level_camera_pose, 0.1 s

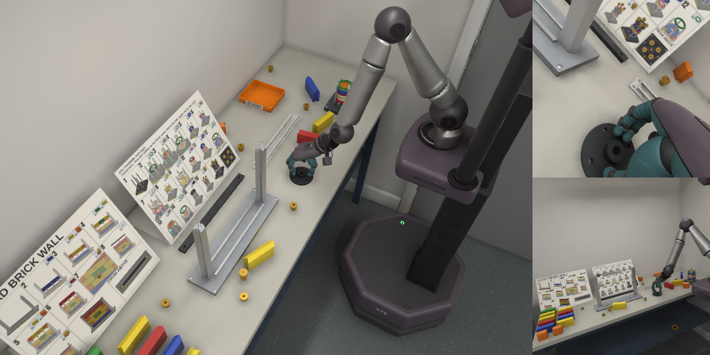R 131 1235 1084, 0 100 0, -97 0 24, 40, tips 15 20 124, 24 74 125, 6 74 125, -10 40 66, -21 39 59. Base. Camera 1258, 0 76 65, 100 0 0
R533809521500600500403500524040t500500500i500500500m500500500r500500500l500500500 B500500500

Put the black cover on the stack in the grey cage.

R533809521500600500403500524039
